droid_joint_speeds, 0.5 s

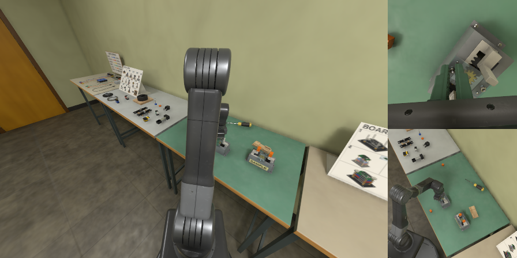R joints 9 31 93 0 55 80, 495 -134 69, 0 0 -100, 100 3 0, 8. Torso joints 443. Base. Camera -81 0 618, 79 1 -61, 1 -100 0

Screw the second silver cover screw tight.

[0.00, 0.01, -0.01, 0.00, 0.01, 2.10, 1.00, 0.000, 0.000, 0.000, 0.000]
